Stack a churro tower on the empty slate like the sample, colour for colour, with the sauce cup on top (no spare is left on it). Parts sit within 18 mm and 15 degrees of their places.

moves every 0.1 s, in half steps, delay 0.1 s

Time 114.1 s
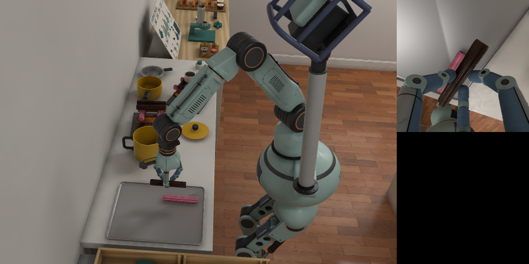C538 R483762521500600506506494600021t500479646i515510646m486510646e544649547

R478474601506498500500
R478476601506498500500
R476476601506498500500
R476476601506496500500
R477478603
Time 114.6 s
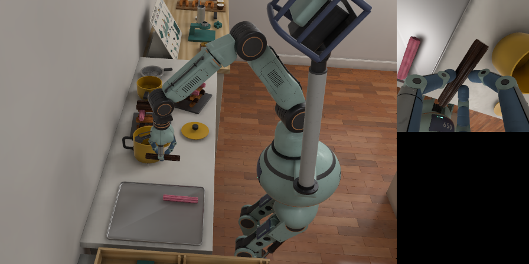C538 R476754551500599511504489599021t500479646i515510646m486510646e546645560

R478478601506498500500
R478480601
R476482601506498500500
R476484601506498500500
R478486601506498500500
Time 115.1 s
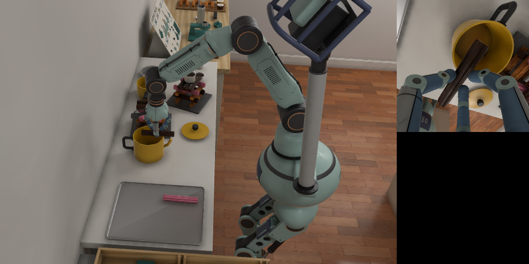C538 R471749576500599515502485599021t500479646i515510646m486510646e545645568

R477486603506498500500
R476490601506498500500
R478496601506498500500
R477500603
R479506596504498501500
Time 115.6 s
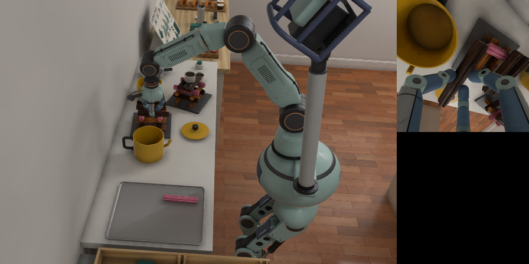C538 R464747607500598519500481598021t500479646i515510646m486510646e540650580

R482514587506496500500
R486524565
R491528540
R496518520
hold
